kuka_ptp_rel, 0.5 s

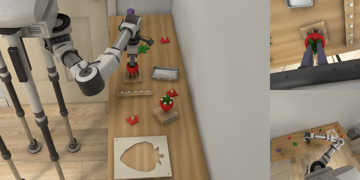R joints 65 98 -77 135 -74 93 -109, 566 22 102, -1 1 -100, 1 -100 -1, 12. Torso joints 606. Base. Camera 603 -1155 1133, -2 69 -72, 100 2 -1

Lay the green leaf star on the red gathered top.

PTP_REL {A1 -0.11, A2 -0.04, A3 -0.11, A4 -0.27, A5 -0.06, A6 0.01, A7 -0.12}
GRIP(6.9)
